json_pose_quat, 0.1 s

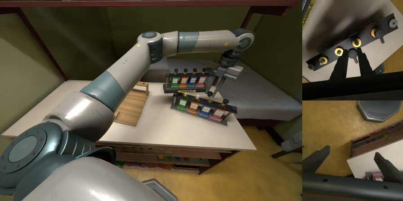R 439 -285 257, 0 0 -100, 0 100 0, 128. L 668 12 190, -1 1 -100, -18 -98 -1, 26. Base. Head 34 44. Camera 124 43 554, 59 40 -70, 56 -83 0
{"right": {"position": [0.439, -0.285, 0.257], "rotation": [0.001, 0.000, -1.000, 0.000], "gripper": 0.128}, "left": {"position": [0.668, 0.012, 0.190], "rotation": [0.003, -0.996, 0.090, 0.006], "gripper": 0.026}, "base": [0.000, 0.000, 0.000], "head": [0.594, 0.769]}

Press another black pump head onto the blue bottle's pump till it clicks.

{"right": {"position": [0.439, -0.284, 0.258]}, "left": {"position": [0.680, -0.007, 0.181], "rotation": [0.003, -0.999, 0.044, 0.001], "gripper": 0.016}}
